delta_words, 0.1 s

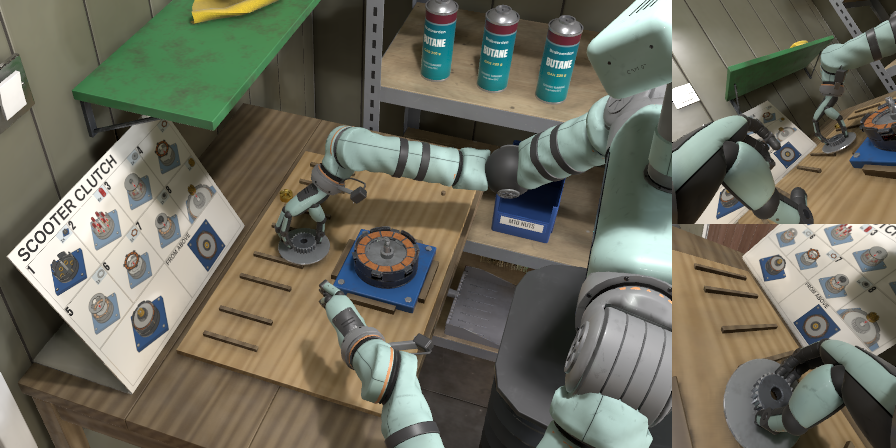R -64 1003 1036, 3 99 -17, -99 0 -16, 39, tips 14 12 105, 20 63 105, 5 63 105. L -1 927 793, -15 76 63, 55 60 -59, 33, tips 13 -8 92, 13 -70 92, 6 -37 62. Base. Camera 1043, 0 68 73, 100 0 0

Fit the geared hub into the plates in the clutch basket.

R right 4 up 23 near 1 close 15t502531491i498484496m500484495 L right 0 open 1t500501500i500500500m500500500 B500500500
